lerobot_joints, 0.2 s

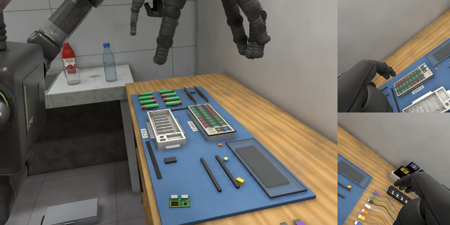R joints 150 66 -92 102 -83 97 -144, 445 -340 339, 0 0 -100, 100 0 0, 96, tips 15 -12 123, 21 106 124, 4 106 125, -13 107 122, -28 104 102. L joints 143 25 -84 102 96 -97 77, 438 41 329, 0 0 -100, -100 0 0, 90, tips 15 7 124, 24 -96 126, 6 -100 125, -10 -40 66, -21 -39 60. Torso joints 168. Base. Camera 330 -665 407, 17 90 -41, 98 -21 -5
{"right_j1.pos": 149.7, "right_j2.pos": 66.3, "right_j3.pos": -92.3, "right_j4.pos": 102.4, "right_j5.pos": -83.4, "right_j6.pos": 97.5, "right_j7.pos": -143.5, "right_grip.pos": 100, "right_thumb_x.pos": 15.0, "right_thumb_y.pos": -12.0, "right_thumb_z.pos": 123.1, "right_index_x.pos": 21.1, "right_index_y.pos": 105.6, "right_index_z.pos": 124.2, "right_middle_x.pos": 4.0, "right_middle_y.pos": 106.3, "right_middle_z.pos": 125.3, "right_ring_x.pos": -12.5, "right_ring_y.pos": 106.7, "right_ring_z.pos": 121.6, "right_little_x.pos": -28.1, "right_little_y.pos": 104.3, "right_little_z.pos": 102.2, "left_j1.pos": 142.9, "left_j2.pos": 25.5, "left_j3.pos": -84.2, "left_j4.pos": 102.1, "left_j5.pos": 96.4, "left_j6.pos": -96.9, "left_j7.pos": 77.3, "left_grip.pos": 94, "left_thumb_x.pos": 15.2, "left_thumb_y.pos": 6.9, "left_thumb_z.pos": 124.1, "left_index_x.pos": 23.9, "left_index_y.pos": -96.5, "left_index_z.pos": 125.5, "left_middle_x.pos": 5.9, "left_middle_y.pos": -100.4, "left_middle_z.pos": 125.3, "left_ring_x.pos": -10.0, "left_ring_y.pos": -40.2, "left_ring_z.pos": 66.5, "left_little_x.pos": -21.1, "left_little_y.pos": -38.9, "left_little_z.pos": 60.4, "t1.pos": 167.9, "forward.pos": 0.0, "left.pos": 0.0, "turn_left.pos": 0.0}

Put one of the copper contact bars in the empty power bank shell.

{"right_j1.pos": 149.7, "right_j2.pos": 66.2, "right_j3.pos": -92.3, "right_j4.pos": 102.3, "right_j5.pos": -83.4, "right_j6.pos": 97.5, "right_j7.pos": -143.5, "right_grip.pos": 100, "right_thumb_x.pos": 14.9, "right_thumb_y.pos": -12.0, "right_thumb_z.pos": 123.1, "right_index_x.pos": 21.1, "right_index_y.pos": 105.6, "right_index_z.pos": 124.3, "right_middle_x.pos": 3.9, "right_middle_y.pos": 106.3, "right_middle_z.pos": 125.3, "right_ring_x.pos": -12.6, "right_ring_y.pos": 106.7, "right_ring_z.pos": 121.6, "right_little_x.pos": -28.2, "right_little_y.pos": 104.3, "right_little_z.pos": 102.2, "left_j1.pos": 140.4, "left_j2.pos": 29.4, "left_j3.pos": -85.3, "left_j4.pos": 104.9, "left_j5.pos": 94.0, "left_j6.pos": -95.3, "left_j7.pos": 75.8, "left_grip.pos": 72, "left_thumb_x.pos": 15.2, "left_thumb_y.pos": -6.1, "left_thumb_z.pos": 124.1, "left_index_x.pos": 23.9, "left_index_y.pos": -85.5, "left_index_z.pos": 125.5, "left_middle_x.pos": 5.9, "left_middle_y.pos": -88.4, "left_middle_z.pos": 125.3, "left_ring_x.pos": -10.1, "left_ring_y.pos": -40.6, "left_ring_z.pos": 66.6, "left_little_x.pos": -20.6, "left_little_y.pos": -39.1, "left_little_z.pos": 60.1, "t1.pos": 167.9, "forward.pos": 0.0, "left.pos": 0.0, "turn_left.pos": 0.0}
